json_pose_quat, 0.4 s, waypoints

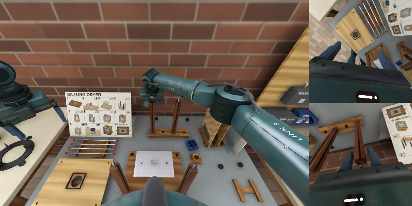R 629 12 267, 29 0 -96, 2 100 0, 44. L 390 389 372, 0 0 -100, 63 -77 0, 110. Base. Head 0 40. Camera 114 0 712, 77 0 -64, 0 -100 0
{"right": {"position": [0.629, 0.012, 0.267], "rotation": [0.145, 0.011, 0.989, -0.001], "gripper": 0.044}, "left": {"position": [0.390, 0.389, 0.372], "rotation": [0.000, -0.942, -0.336, -0.002], "gripper": 0.110}, "base": [0.000, 0.000, 0.000], "head": [0.001, 0.698]}

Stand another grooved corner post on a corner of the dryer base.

{"right": {"position": [0.633, 0.012, 0.255], "rotation": [0.147, 0.011, 0.989, 0.000]}, "head": [0.003, 0.698]}
